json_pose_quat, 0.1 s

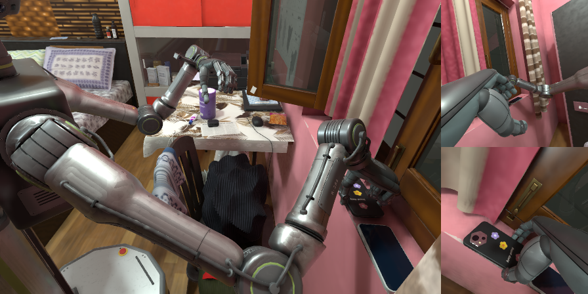R 665 -635 924, 5 -1 -100, 74 -67 4, 72, tips 18 11 148, 28 101 149, 7 100 149, -12 51 67, -26 49 61. L 556 -149 1111, -45 -62 -64, -15 76 -63, 70, tips 18 -12 148, 25 -99 149, 5 -100 149, -15 -100 145, -33 -103 130. Camera 72 -736 1400, 55 63 -55, 75 -66 0
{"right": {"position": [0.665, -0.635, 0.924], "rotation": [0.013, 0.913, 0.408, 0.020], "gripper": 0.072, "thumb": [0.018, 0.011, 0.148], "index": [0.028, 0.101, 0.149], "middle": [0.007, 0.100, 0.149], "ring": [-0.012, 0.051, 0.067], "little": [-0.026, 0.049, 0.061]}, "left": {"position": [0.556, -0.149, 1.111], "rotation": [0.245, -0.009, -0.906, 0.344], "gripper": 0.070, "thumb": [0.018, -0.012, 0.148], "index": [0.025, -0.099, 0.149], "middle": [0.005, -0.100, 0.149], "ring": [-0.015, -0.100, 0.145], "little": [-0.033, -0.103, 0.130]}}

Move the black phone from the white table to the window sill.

{"right": {"position": [0.665, -0.636, 0.917], "rotation": [0.014, 0.913, 0.408, 0.026], "gripper": 0.057, "thumb": [0.021, 0.049, 0.141], "index": [0.027, 0.082, 0.147], "middle": [0.007, 0.079, 0.145], "ring": [-0.012, 0.050, 0.067], "little": [-0.025, 0.049, 0.061]}, "left": {"middle": [0.005, -0.099, 0.149], "ring": [-0.015, -0.099, 0.145]}}
